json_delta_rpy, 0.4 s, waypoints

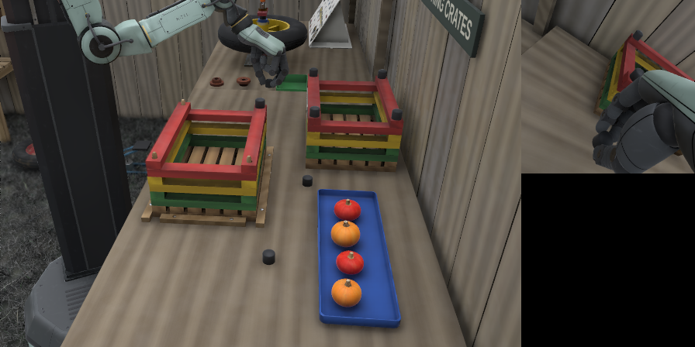R 157 536 963, 0 2 -100, 61 79 1, 15, tips 19 39 148, 31 73 150, 8 72 149, -14 51 68. Base. Camera 1414 -59 1483, -78 35 -52, 41 91 0

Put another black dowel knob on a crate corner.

{"arm": {"position": {"x": 35.6, "y": -92.9, "z": 27.3}, "rotation": {"roll": -1.0, "pitch": -0.1, "yaw": -17.5}, "grip": 0.00, "thumb": {"thumb_x": 2.0, "thumb_y": 12.7, "thumb_z": -3.6}, "index": {"index_x": -1.5, "index_y": -7.5, "index_z": -2.6}, "middle": {"middle_x": 0.0, "middle_y": -4.5, "middle_z": -2.1}, "ring": {"ring_x": 0.0, "ring_y": 0.0, "ring_z": -0.2}}}
